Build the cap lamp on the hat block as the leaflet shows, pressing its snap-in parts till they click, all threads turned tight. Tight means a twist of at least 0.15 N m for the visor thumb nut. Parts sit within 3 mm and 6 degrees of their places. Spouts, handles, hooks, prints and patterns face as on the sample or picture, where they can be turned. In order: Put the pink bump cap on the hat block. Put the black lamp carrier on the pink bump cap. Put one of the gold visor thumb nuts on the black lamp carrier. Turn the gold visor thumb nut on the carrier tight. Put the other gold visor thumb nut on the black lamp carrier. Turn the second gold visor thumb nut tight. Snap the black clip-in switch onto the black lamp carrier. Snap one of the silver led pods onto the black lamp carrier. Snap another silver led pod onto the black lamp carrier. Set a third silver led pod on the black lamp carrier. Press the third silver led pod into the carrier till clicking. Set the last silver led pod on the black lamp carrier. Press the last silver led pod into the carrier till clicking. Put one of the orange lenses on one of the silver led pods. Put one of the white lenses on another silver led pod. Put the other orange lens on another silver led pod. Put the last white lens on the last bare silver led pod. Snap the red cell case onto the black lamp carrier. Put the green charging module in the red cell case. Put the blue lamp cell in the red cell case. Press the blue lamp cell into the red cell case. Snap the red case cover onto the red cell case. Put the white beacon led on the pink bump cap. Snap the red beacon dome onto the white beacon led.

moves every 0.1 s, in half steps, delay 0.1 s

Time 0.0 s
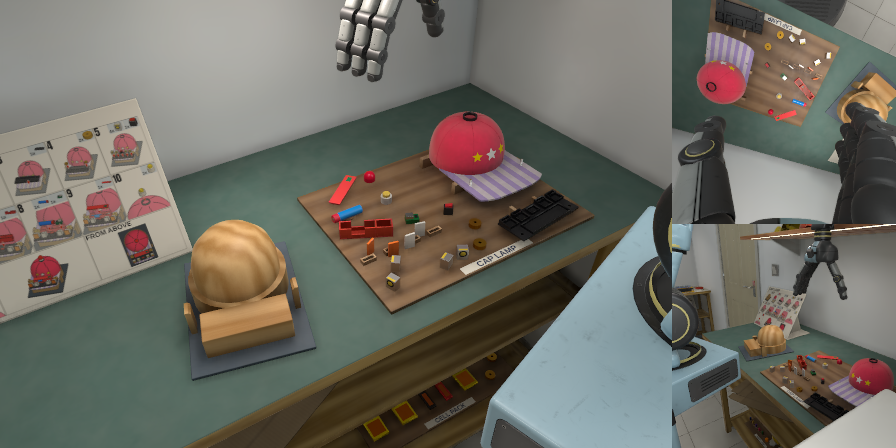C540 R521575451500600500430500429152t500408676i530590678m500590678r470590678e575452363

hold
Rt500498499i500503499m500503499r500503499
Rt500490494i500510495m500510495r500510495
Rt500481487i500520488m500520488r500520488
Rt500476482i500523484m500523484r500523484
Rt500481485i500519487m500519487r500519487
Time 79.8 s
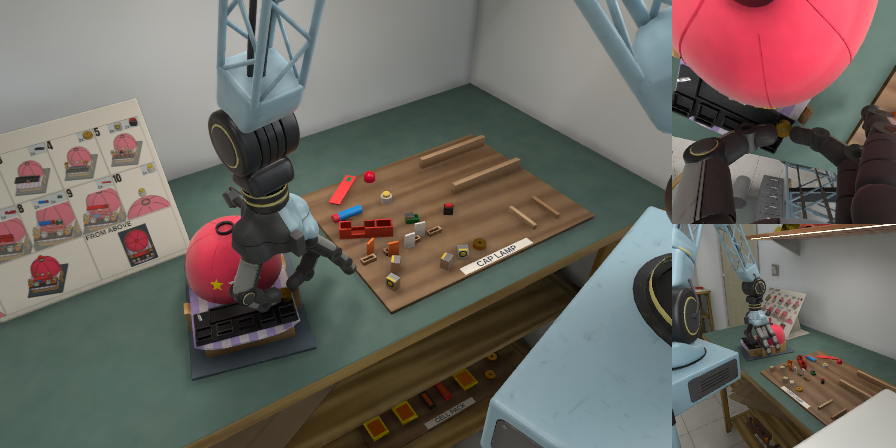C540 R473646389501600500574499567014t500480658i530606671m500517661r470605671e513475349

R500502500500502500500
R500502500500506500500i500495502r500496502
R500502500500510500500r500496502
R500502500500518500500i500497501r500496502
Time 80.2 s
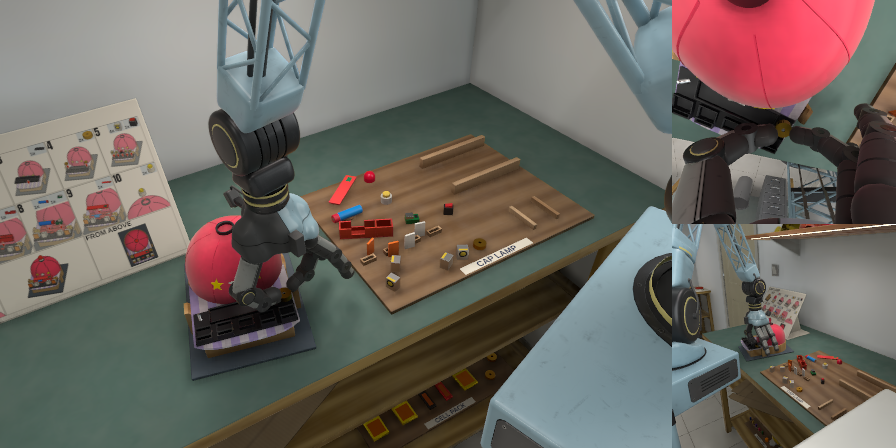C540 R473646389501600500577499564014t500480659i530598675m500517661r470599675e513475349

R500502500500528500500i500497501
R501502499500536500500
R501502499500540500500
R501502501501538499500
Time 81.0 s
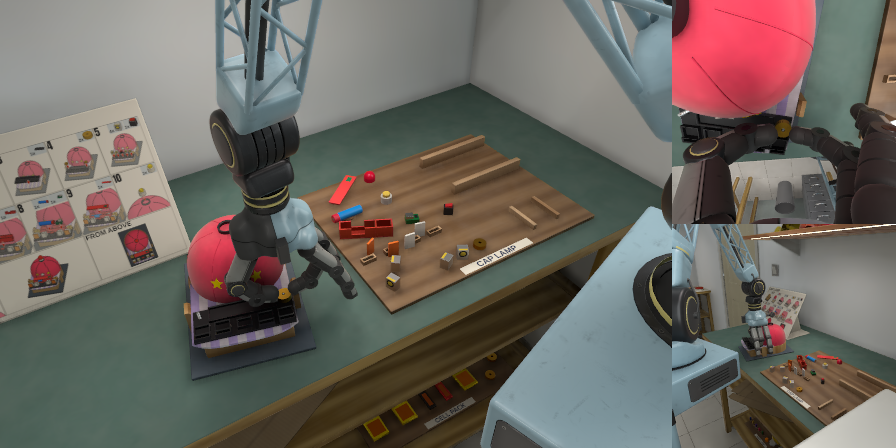C540 R473646388501600499594500533013t500480659i530595676m500517661r470594676e511476344

R501502501501512499500
R501502504501518499500
R501502504500516500500
hold
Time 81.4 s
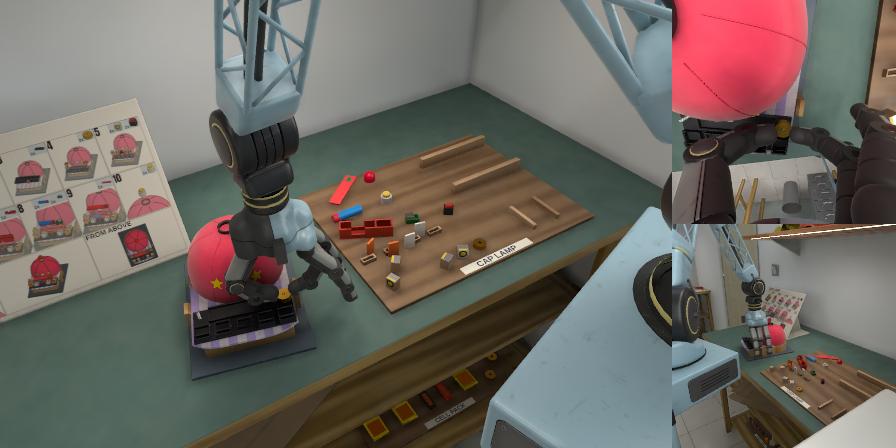C540 R473646388501600500596499527014t500480659i530595676m500517661r470595676e511476343

hold
R501502501501510499500
R501502501501516499500
hold
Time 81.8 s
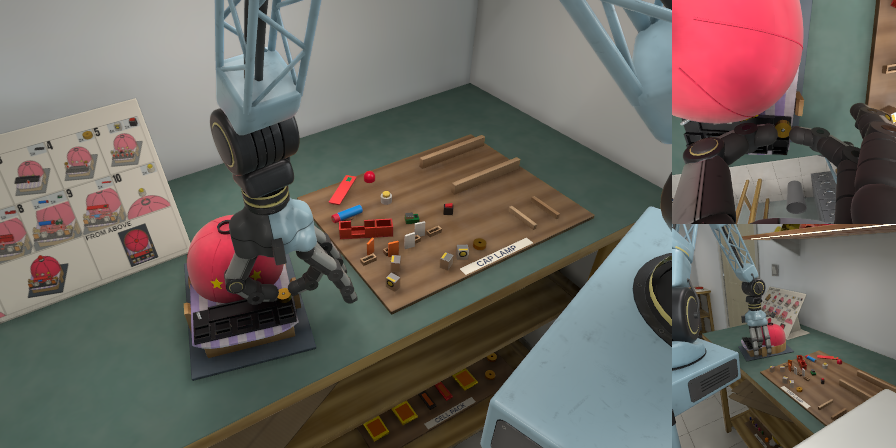C540 R473646388501600500597499523014t500480659i530595676m500517661r470595676e510476342

hold
hold
R503500503t500513493m500480489
R503498503t500500499m500499500
R501496501t500499500m500501500
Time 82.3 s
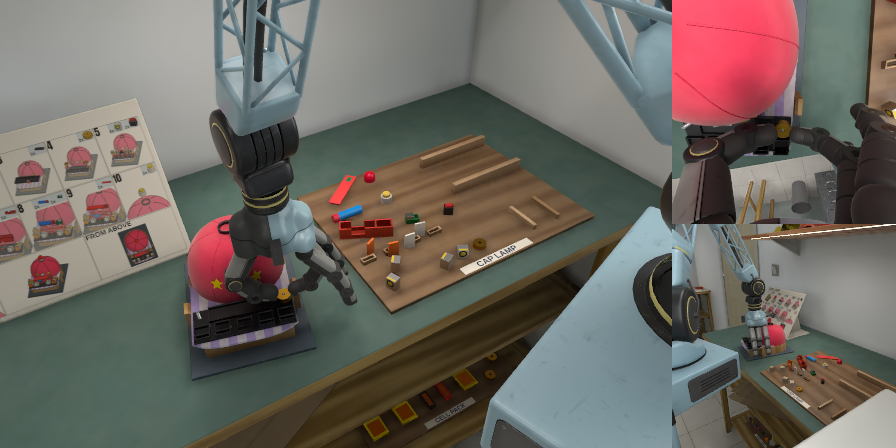C540 R473646388501600500598499521014t500479659i530595676m500516661r470595676e510476342

R501490501
R501476501t500499500m500502500
R505464503t500498500i500504498m500503500r500504498
R525460510500494500500t500496499i500515492m500505499r500517491
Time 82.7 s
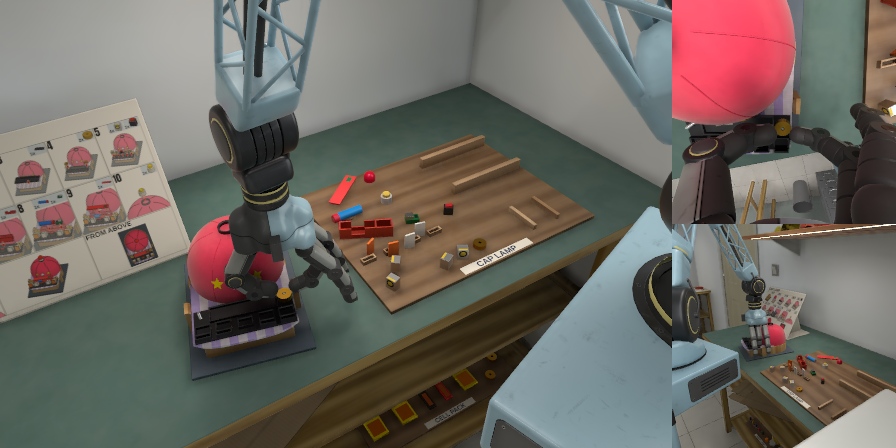C540 R473642389501600500598499520016t500479659i530595676m500518661r470595676e513474340

R546464518500484500500i500517491r500520489
R569474530500466500500i500516490r500516490
R583486536500452500500i500514490r500513491
R590496538500442500500i500512491r500510492
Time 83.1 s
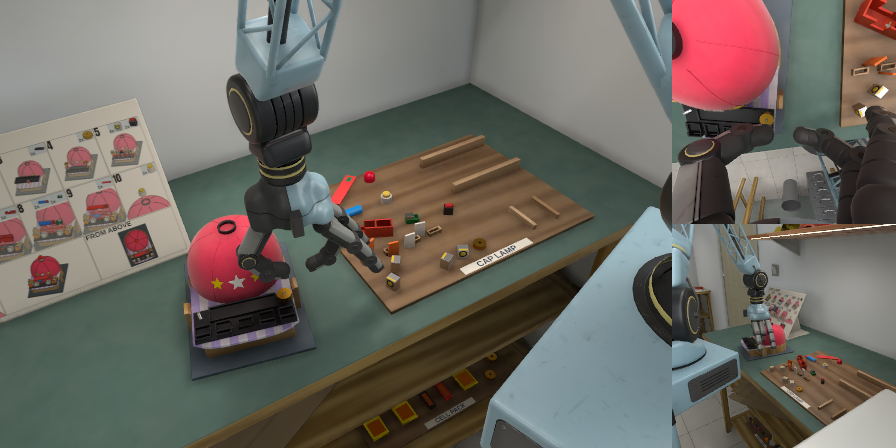C540 R484636393501600500593499536024t500475658i530614666m500522660r470615665e523467346

R591502539500440500500r500507494
R587506538500442500500i500504497
R583508536499446499500r500502498
R579510534499448499500
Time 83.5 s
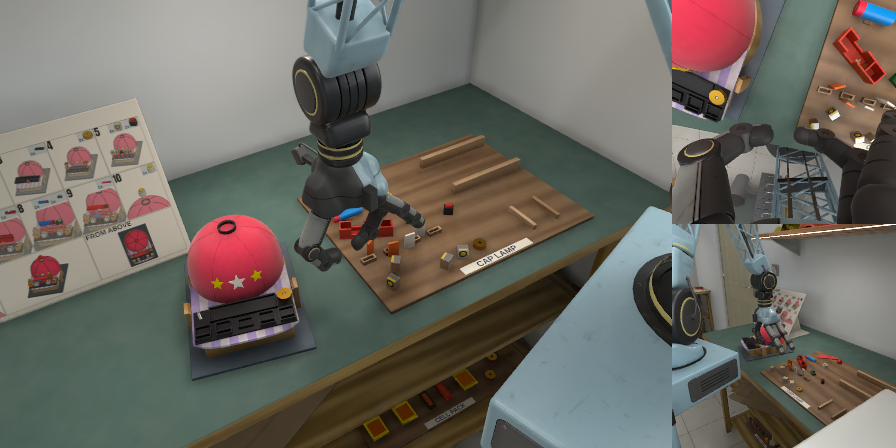C540 R502636401500600500571500570024t500475658i530624658m500522660r470624658e534464358

R576510531501450499500i500501499
R573510531501450499500
R572508530500452500500i500502498
R570508531500452500500
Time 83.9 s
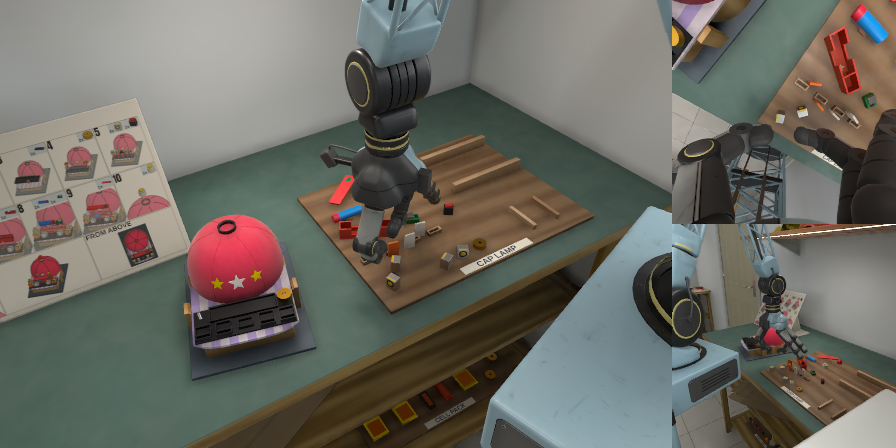C540 R517638407500600500542500591024t500475658i530623659m500522660r470624657e542462369

R573508531500452500500t500501500e536498540
R573510531500452500500e526502536
R576512531500450497500i500503497e526504536
R579512532500448497500e528504537
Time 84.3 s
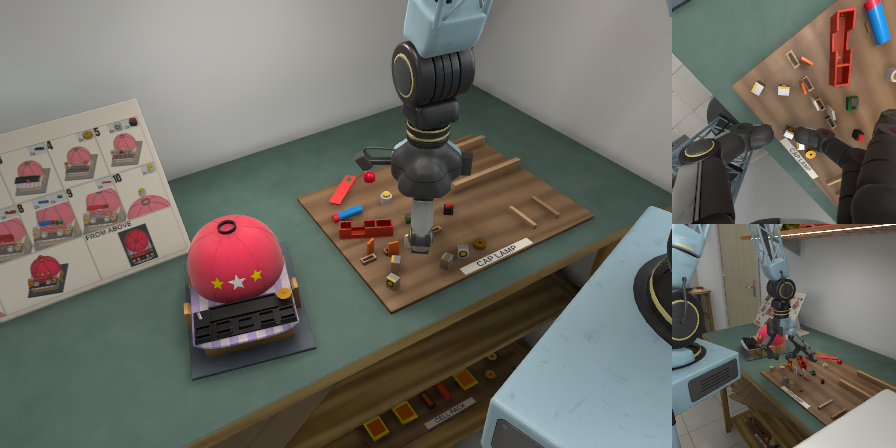C540 R531640414500600500509500600024t500475658i530623659m500522660r470624657e549462377

R577512533500448500500e529506539
R576516534500450500500e526508541
R575522533501460499500e530514548
R569526530501472499500
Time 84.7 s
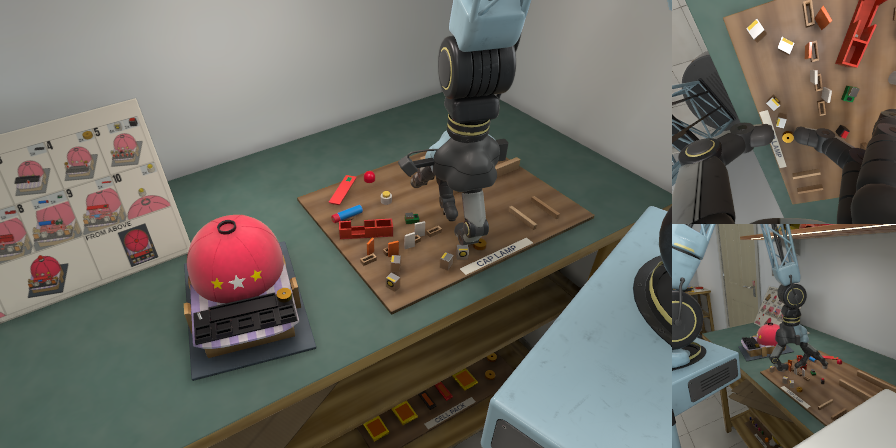C540 R547643421500600499473501596023t500476658i530622659m500522660r470624657e556464386

R550530520500486500500
R526532511
R508522503
R501508501501500499500
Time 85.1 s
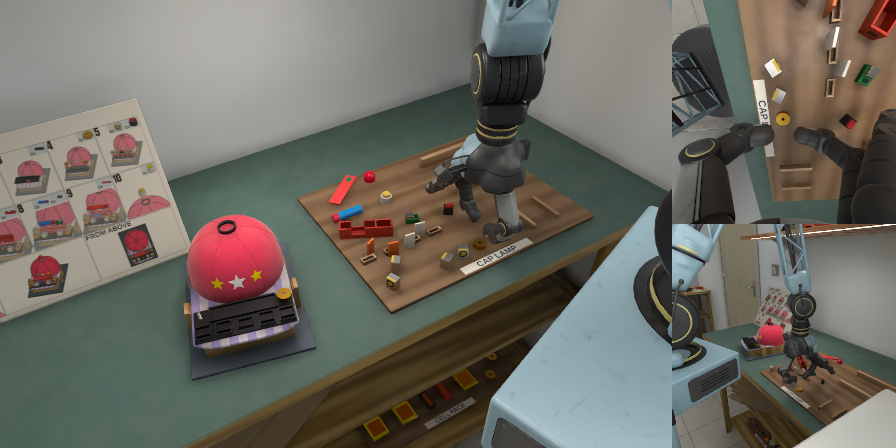C540 R556649424500600499464501593023t500476658i530622659m500522660r470624657e560468396

hold
R500498500
hold
R500506500
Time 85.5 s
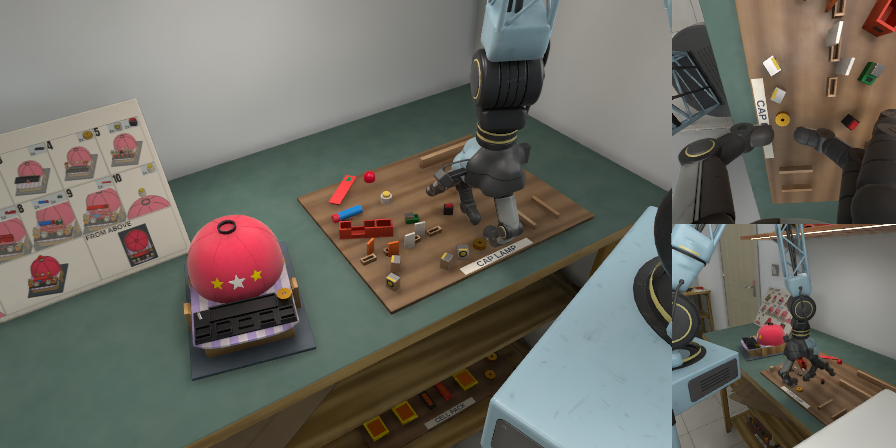C540 R556650425500600500464500593023t500476658i530622659m500522660r470624657e560468395

R500522500
R500532500
R499534499
R499526499
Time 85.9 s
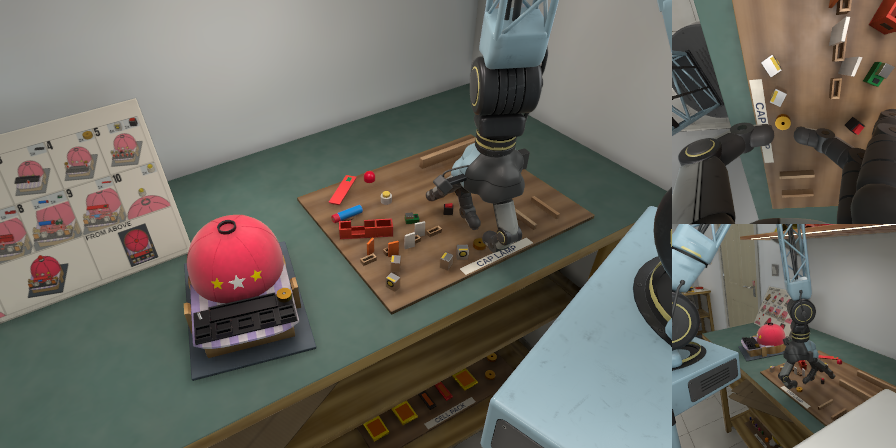C540 R556654425500600500464500593023t500476658i530622659m500522660r470624657e559471401

R500518500
R501510501
hold
hold
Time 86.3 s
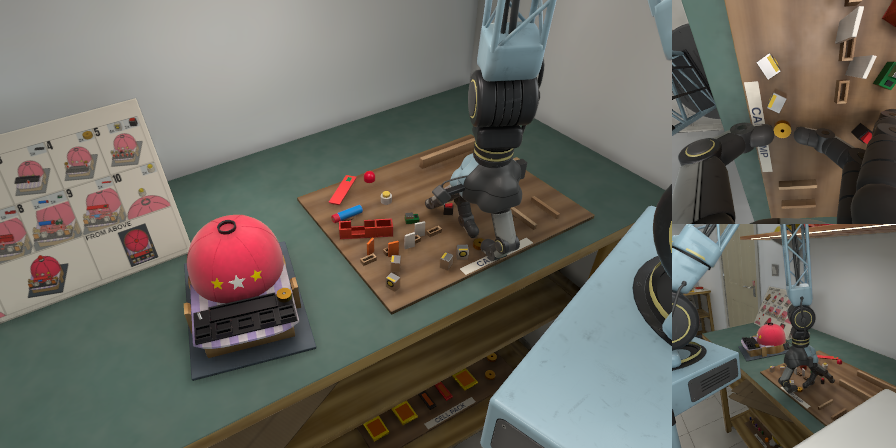C540 R556657424500600500464500593023t500476658i530622659m500522660r470624657e559474405

hold
R500500500t500503500i500502498m500497500
Rt500505500m500495500
Rm500495500
Rt500504500m500495500
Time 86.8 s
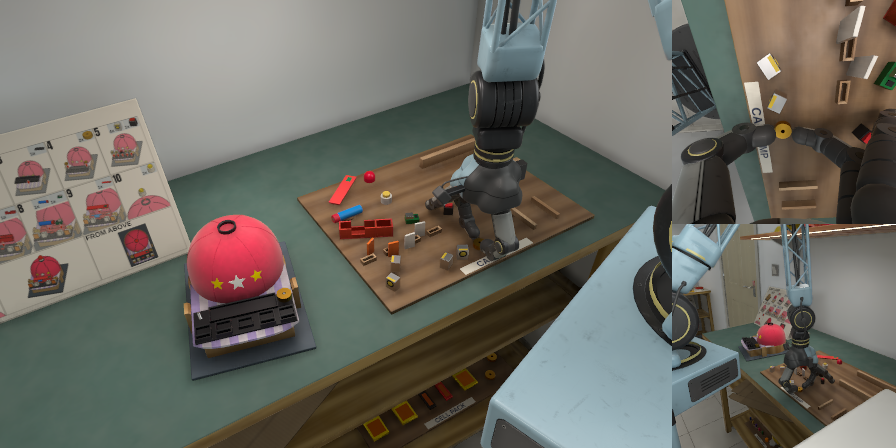C540 R556657424500600500464500593017t500479658i530622660m500519660r470624657e559474405

Rt500499500m500499500
Rt500500499i500502498m500496498r500498502
R500494500t500501498i500499500m500495497r500496504
R500478500t500503498i500498502m500494497r500494505
R492458494500498500500i500498501r500492506
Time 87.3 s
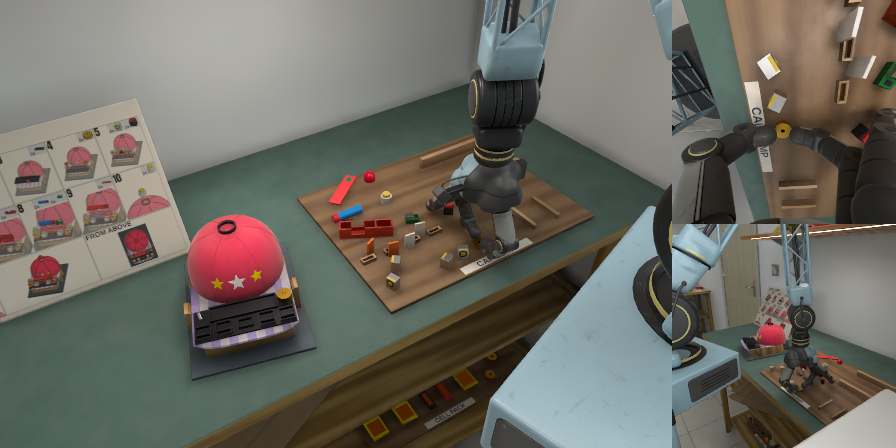C540 R556656424500600500464500593014t500479658i530617663m500517660r470621660e559472403

R474442483500494500500t500504498i500499500r500492506
R449434467500484500500i500499501m500494498r500492506
R426434453500470500500t500505498i500499500m500493497r500492505e487454402
R410440444499458499500t500506498i500500499m500492497r500492505e493462407
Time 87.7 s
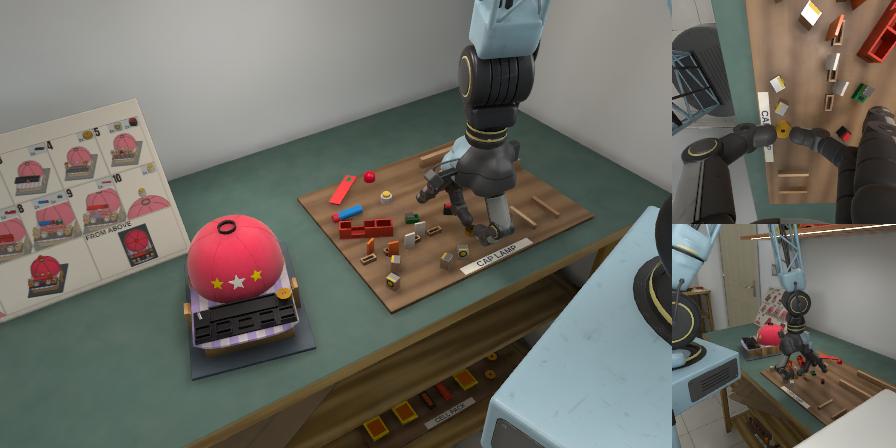C540 R547643419500600500454500589014t500479658i530613667m500517660r470611668e557463385

R400448442499452499500t500506497i500498501m500491496r500492505
R392456441500450500500t500507497i500492505m500490495r500492505
R389458441499448501500r500492504
R390460445499448501500i500492505r500494503
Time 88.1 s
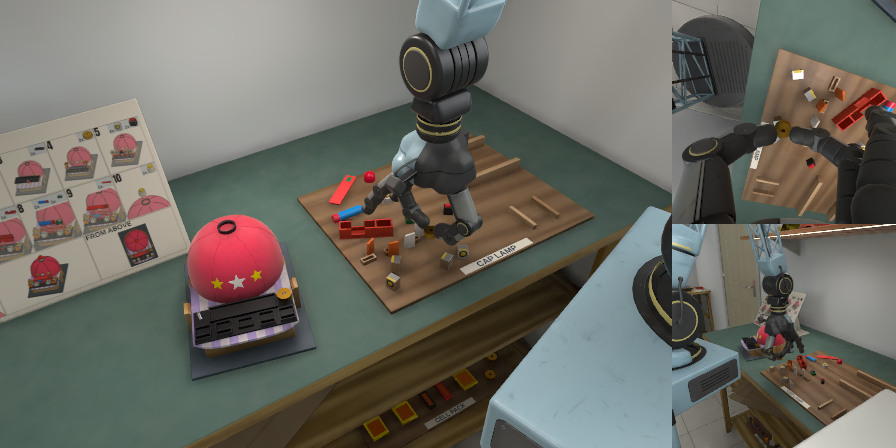C540 R525633406501600500426500568014t500479658i530606671m500517660r470601674e554458369

R387460451499450501500i500493504r500495502
R382464452499452501500
R381464456499452501500
R381466459499452501500i500497501r500498501
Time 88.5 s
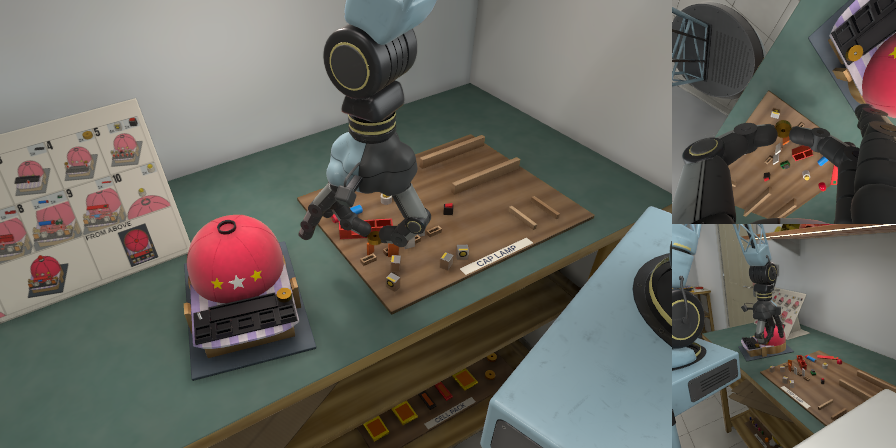C540 R502626396501600500408501538014t500480658i530600674m500517660r470596675e551457362

R376470463499452501500
R373476466500454500500i500497501
R373482469500456500500i500497501
R371488470499456501500
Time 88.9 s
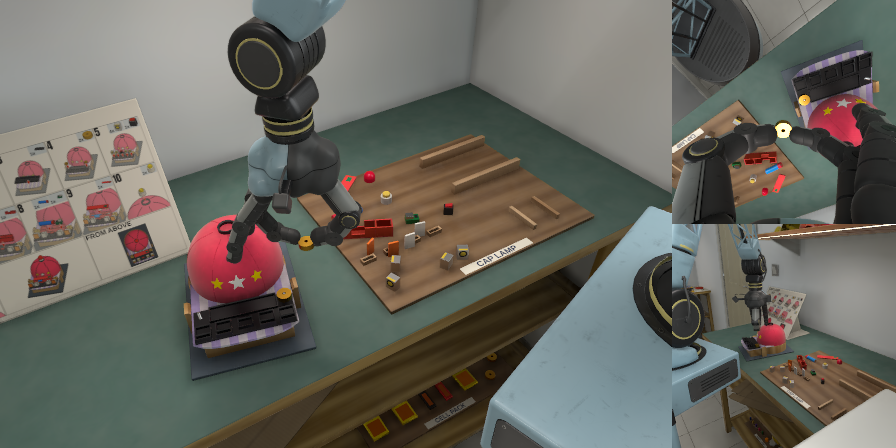C540 R480621390501600500401501510014t500480658i530597675m500517660r470595676e546459361

R370498471499456501500
R373516474499456501500
R380538476500458503500
R399558480500466503500
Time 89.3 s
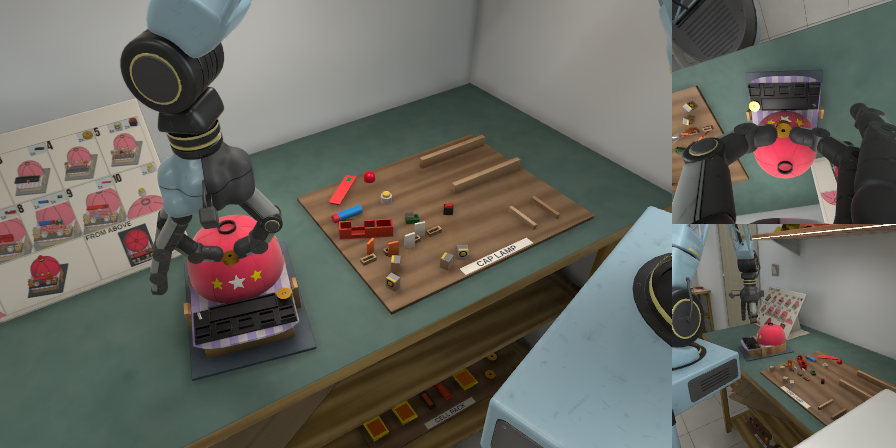C540 R451623383502600499403501475014t500480658i530595676m500517660r470594676e527469365

R428572489500478503500
R459574493500488503500
R485560498
R497540500
